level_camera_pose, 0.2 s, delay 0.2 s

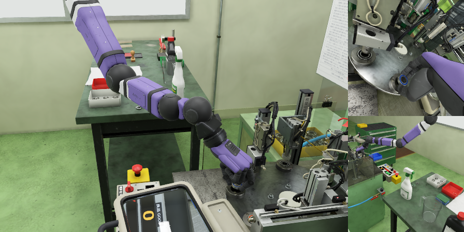R 177 536 637, 4 100 -2, 86 -4 -51, 23, tips 16 29 122, 24 68 123, 6 67 122, -8 29 65, -17 31 57. Base. Camera 668, 0 46 89, 100 -1 0
R544634409504600498586496449023t500500500i500500500m500500500r500500500l500500500 B500500500

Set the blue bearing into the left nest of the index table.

R544635409504600498586496449009t501511497i498494499m500496499r500500498l501500501
